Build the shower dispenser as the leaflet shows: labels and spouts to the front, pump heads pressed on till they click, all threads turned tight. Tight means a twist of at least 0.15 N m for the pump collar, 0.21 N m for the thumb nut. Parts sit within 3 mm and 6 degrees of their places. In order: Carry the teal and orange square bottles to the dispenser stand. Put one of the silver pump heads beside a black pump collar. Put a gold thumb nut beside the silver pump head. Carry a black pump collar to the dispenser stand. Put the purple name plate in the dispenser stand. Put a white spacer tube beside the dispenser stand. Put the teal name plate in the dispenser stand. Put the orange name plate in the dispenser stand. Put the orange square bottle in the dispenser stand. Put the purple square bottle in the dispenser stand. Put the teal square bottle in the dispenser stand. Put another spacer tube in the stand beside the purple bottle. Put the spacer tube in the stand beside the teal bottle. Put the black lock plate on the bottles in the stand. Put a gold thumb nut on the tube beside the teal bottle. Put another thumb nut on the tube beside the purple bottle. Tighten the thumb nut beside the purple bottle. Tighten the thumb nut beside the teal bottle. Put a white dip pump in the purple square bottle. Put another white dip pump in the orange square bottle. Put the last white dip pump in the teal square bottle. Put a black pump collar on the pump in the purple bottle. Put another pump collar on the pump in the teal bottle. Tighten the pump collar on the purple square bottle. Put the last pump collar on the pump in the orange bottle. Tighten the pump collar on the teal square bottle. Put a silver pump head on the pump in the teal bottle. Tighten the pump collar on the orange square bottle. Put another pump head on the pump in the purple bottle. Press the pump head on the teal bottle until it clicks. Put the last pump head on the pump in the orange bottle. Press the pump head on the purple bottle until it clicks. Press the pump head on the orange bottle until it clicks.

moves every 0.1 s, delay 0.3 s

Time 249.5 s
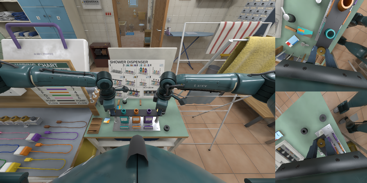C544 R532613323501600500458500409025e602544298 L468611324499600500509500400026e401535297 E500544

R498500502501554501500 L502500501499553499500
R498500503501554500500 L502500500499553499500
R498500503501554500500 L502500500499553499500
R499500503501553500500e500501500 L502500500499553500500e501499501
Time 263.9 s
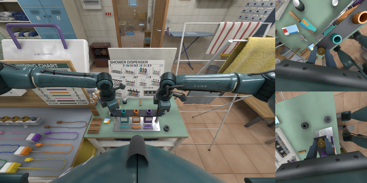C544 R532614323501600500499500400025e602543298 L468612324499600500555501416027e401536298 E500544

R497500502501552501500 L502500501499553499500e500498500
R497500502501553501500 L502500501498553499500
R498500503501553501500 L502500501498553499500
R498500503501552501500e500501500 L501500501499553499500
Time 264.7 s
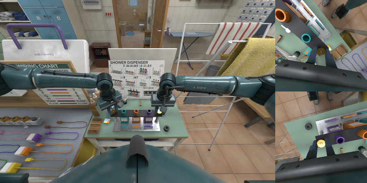C544 R532614323500600499400501509025e602547298 L468613324500600500412500453027e401536298 E500544

R500500503501553500500 L501499501500551499500
R500500502501552500500 L501499501499552499500e500498500
R500500502500552500500e500502500 L501500501499552499500
R501500502500549500500 L501500501500548499500
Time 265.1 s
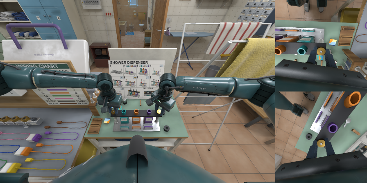C544 R532614323500600499435500576025e602549298 L468613324500600500404500528027e401536298 E500544

R501500501500531500500 L501499501500530499500
R501500501 L501499501500511499500
hold
hold
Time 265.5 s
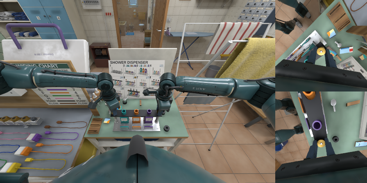C544 R531614323500600500502500600025e602550297 L468613324499600500446499584027e402535298 E500544

R501500501500500499510 L501499501499499499510
L501499501499499499508
R500501500500500500500
L499501499500500500500
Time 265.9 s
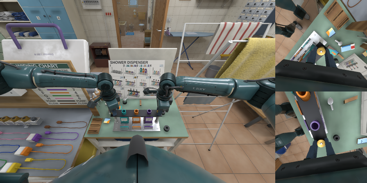C544 R531614323500600500506500600026e602550297 L468612324499600500450499587028e402535298 E500544

R500500500500496500500 L499501499500497500500
R500500500500478500500 L500500500500478500500
R500500500500459500500 L500500500501459500500e501497500
R500500500500450500500e500494501 L500500500501450501500
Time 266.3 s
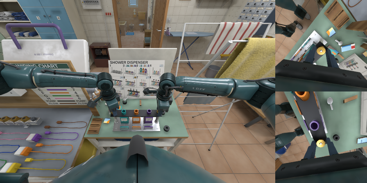C544 R532614323500600500506500600035e602550297 L468612324500600500450500586035e402536298 E500544

R500499500500449500500 L500500500500448500500
R499499500500449500500 L500500500500448500500
R500501500500448500500 L500500500500449500500
R500500500500448500500 L500500500500448501500
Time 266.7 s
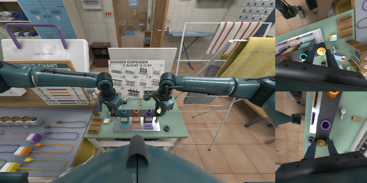C544 R532614323500600500457500590035e602549298 L468612324500600500414500551035e402534298 E500544

R501500500500449500500e500494501 L500500500500448501500e501499501
R500500500500448500500 L500500500500449500500
R500500500500448500500 L500500500501449500500
R499500500500449500500 L500500500500448501500e502499501
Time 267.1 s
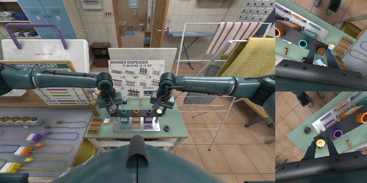C544 R531614323500600500403500525035e602548298 L468612324500600500406500466035e401536297 E500544

R500500500500449501500 L500500500500448501500
R500500500500448501500 L500500500500448500500
R500499500500449500500e500494501 L500500500500449500500e499500500
R499499500501448500500 L500500500500448501500
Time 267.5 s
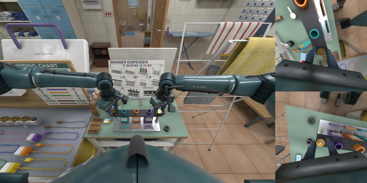C544 R531614323500600500414500450035e602546298 L468612324500600500456500410035e402535297 E500544

R500500500501449500500 L500500500500449501500
R501501500500449500500 L500500500500449500500e498500499
R500500500500448500500 L500500500501448500500
R500500500500448500500 L500500500501448501500
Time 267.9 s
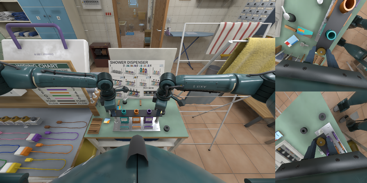C544 R531614323500600500474500404035e602544298 L469612324500600500532500405035e402536298 E500544

R500500500500448500500 L500500500500448501500e500499500
R500500500500449500500e499495501 L500500500500449500500
R500500500500448500500 L500500500500448500500
R499499500500448500500 L500500500500448500500
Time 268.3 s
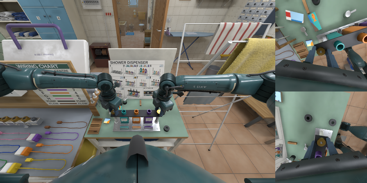C544 R532614323500600500549500413035e602544298 L468613324500600500589500455035e401537297 E500544

R500500500500452500482 L500500500500448500500
R500500500500470500500 L500500500501449500500e501499500
L500500500501449501500
L500500500500448501500
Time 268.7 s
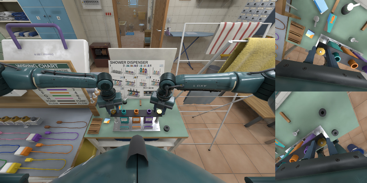C544 R531614323500600500596500472034e601542299 L468612324500600500595500531035e401537297 E500544

L500500500500452500500e500501500
L500500500500470500500
L499500500500489500500
hold
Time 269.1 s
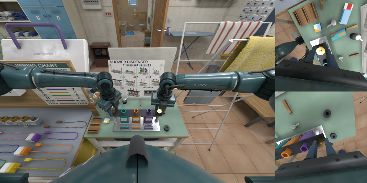C544 R532613323500600499599500489025e601542299 L468611324499600500555500583035e401536297 E500544

L500500500500500500482
hold
hold
R498500501 L500500501
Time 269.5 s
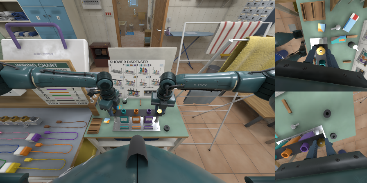C544 R532613323500600499599500489025e601542299 L468611324500600500530500595035e401536297 E500544

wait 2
R498500501501504500500
R498500501501522500500e498498501
R498500501500542500500
R498500501500551500500
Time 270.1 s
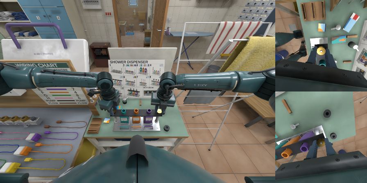C544 R532613323500600499599500489025e601542299 L468611324499600500530501595027e401536298 E500544

R498500501500553500500 L500500501500504499500
R499500501500554500500 L500500501500523499500
R499500501500554500500e500501500 L500500501500542499500
R499500501500553500500 L500500501500551499500
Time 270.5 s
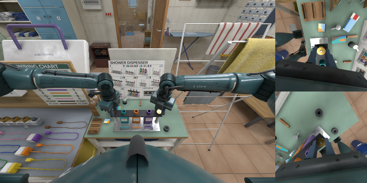C544 R532615323500600500582500442025e601543299 L468613324499600500530501595027e401537298 E500544

R499500501500553500500 L500500502500553499500
R499500501500554500500 L500500502500554499500e501499500
R499500501500554500500e498502501 L500500502500554499500
R499500501500553500500 L501500502500553499500
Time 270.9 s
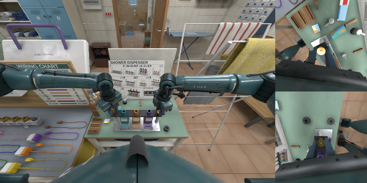C544 R532615323500600500517500401025e602544298 L468613323500600500574500568027e401537298 E500544

R499500501500553500500 L501500502500553499500
R499500501500553500500 L501500502500554499500
R499500501500553500500 L501500502500554499500e500499500
R499500501500553500500 L502500502500554499500
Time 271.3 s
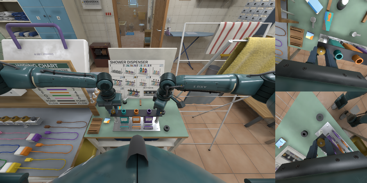C544 R532614323500600500442500419025e602545298 L468612323499600500600501495027e401536298 E500544

R499500501500550500500 L502500502499554498500
R499500501500531500500e499500501 L502500502499553498500e500499500
R499500501500513500500 L502500501499554499500
L502500501500554499500
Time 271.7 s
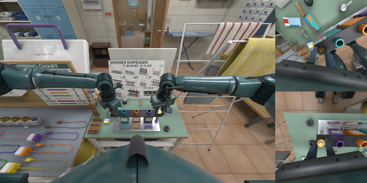C544 R532615323500600500401500484025e602547298 L468613324499600500566501425027e401536298 E500544

L502500501499554499500e500499500
L502500501499554499500
L502500501499553499500
L502500500499554499500e502498501
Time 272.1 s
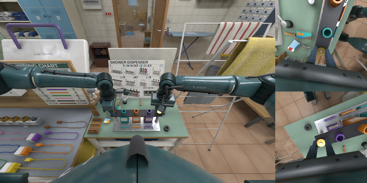C544 R532614323501600500401501510025e602547298 L468612324499600500493500400027e401536297 E500544

L502500500499554499500
L502500500498554499500
L502500500498554499500
L501500500499554500500e501499501
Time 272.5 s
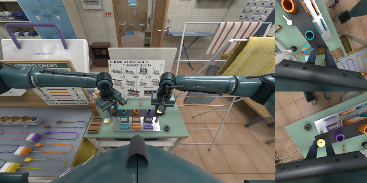C544 R532614323501600500401501511025e602546298 L468612324500600501431500428027e401535297 E500544

L501500500500550500500
L501500500500531500500
hold
L501500500500503499500
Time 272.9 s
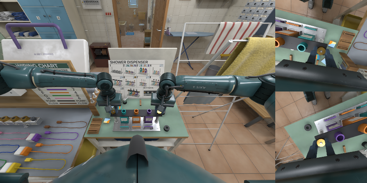C544 R532614323501600500401501511025e602547298 L468613324500600500401500510027e401536297 E500544

hold
hold
R499500500500515501500 L501500499499515500500
R499500500500528501500 L501500499499527500500
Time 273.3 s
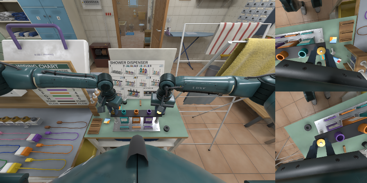C544 R532615323501600500401501511025e602547298 L468613324500600500407500537026e401536298 E500544

R499500500500522501500 L500500500500520499500
hold
R498500500500504500500
hold
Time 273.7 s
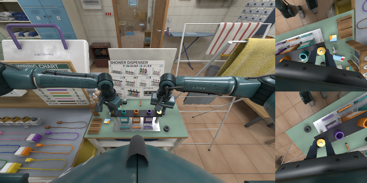C544 R532615323501600500403501524025e602547298 L468613324500600500413500550025e402536298 E500544

hold
L500500499500516500500e503495501
L500500499500528500500
L500500500500521500500
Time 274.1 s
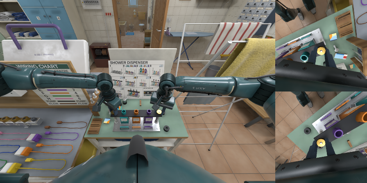C544 R532615323500600500406501535026e602548298 L468613324500600500419500559025e401537297 E500544

L500500500500509500500
hold
hold
R498500500500502500510 L500500500500503500510
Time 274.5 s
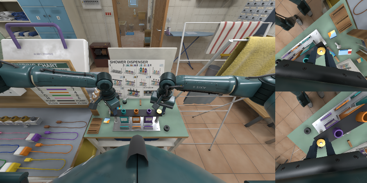C544 R532614323501600500407501536026e602547298 L468612324500600500435500576025e401534297 E500544

R498500500500502501509
R500500501
hold
R500496500 L500495500
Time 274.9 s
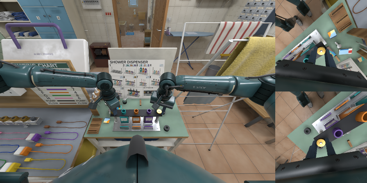C544 R531614323500600500407501536032e602547298 L468612324500600500437500577026e402534298 E500544

R500488499 L500487500
R502480498500496499511 L499481501500496500491
R506475497500490499500 L498478501499490500500
R512475494500485500500 L498479502500486500500
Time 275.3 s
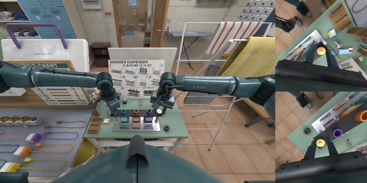C544 R531613323500600500407500537035e602547298 L468611324500600500438500579035e402534297 E500544

R520479490500484500500e520485486 L498481502500486500500
R525485488500484500500 L499486501500478500500
R528491487500484500500 L499494501500462501500
R529496486500484500500 L500500500500451501500e501495500
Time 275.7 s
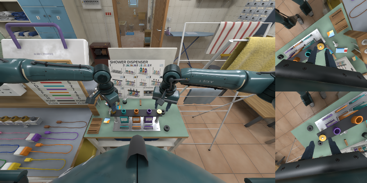C544 R534603322500600500403500525046e605542296 L468602324500600500429500570026e400530296 E500544

R529498486500484500500 L500500500500447500500
R527500486500485500500 L500500500500446500500
R524501487500486500500 L500500500500446501500e500497500
R518501491500490500500 L500500500500446501500
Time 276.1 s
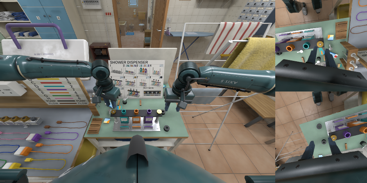C544 R546599316500600500400500500046e616540287 L467599324500600500403500526026e400528295 E500544

L500500500501446500500e500495499
R501501499499499499500 L500501500500446500500
L500500500500446500500
R500500501 L500500500500446501500e501496500
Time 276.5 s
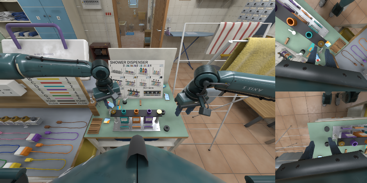C544 R556599311499600501402500481046e624540276 L467599324500600500415500448026e400527296 E500544

L500500500500446501500
L500500500500445501500e502494500
L500500500500445500500
L500499500500446500500
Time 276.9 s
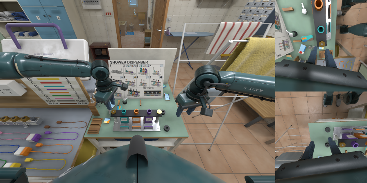C544 R557599311500600500402500480046e624540276 L467599324500600500479500402026e401526295 E500544

L500500500500446500500e502495500
L500500501500446501500
L500500500500446501500
L492497504502456500500e495495495
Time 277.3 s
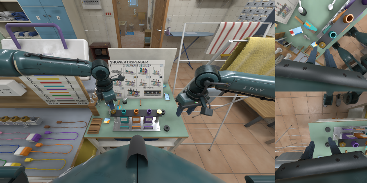C544 R557599311500600500402500480046e624540276 L467599324500600500558500418026e401524295 E500544

L477492511505472501500e486494488
L464489517506482501500e478494481
L457487520507485501500
L455490521508485501500
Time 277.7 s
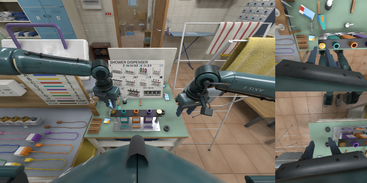C544 R557599311500600500402500480046e624540276 L466599325500600501598500480026e401522295 E500544

L455496521508484501500
L457502520507485500500
L461506519507487500500e485505484
L472506514505491500500
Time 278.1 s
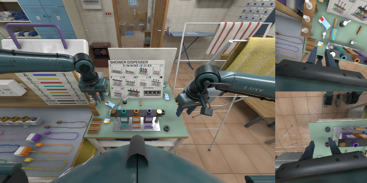C544 R557599311500600500402500480046e624540276 L449594333497599511600502506026e391521286 E500544

L487502507503496500500
L498501501501499500500
hold
L500500500
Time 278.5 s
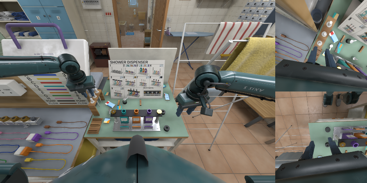C544 R557599311500600500402500480046e624540276 L433595341495598519597500525026e384523279 E500544

L500506501
L500517502
L499527504
L498531506
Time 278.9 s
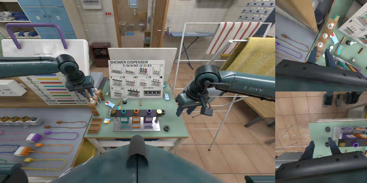C544 R557599311500600500402500480046e624540276 L432596342495598520596500526026e384523278 E500544

L498526505
L499512502
hold
hold
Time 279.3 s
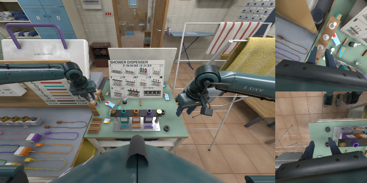C544 R557599311500600500402500480046e624540276 L432604343495598520597500526026e385528281 E500544

L500500500500500500481
L500500500
hold
hold
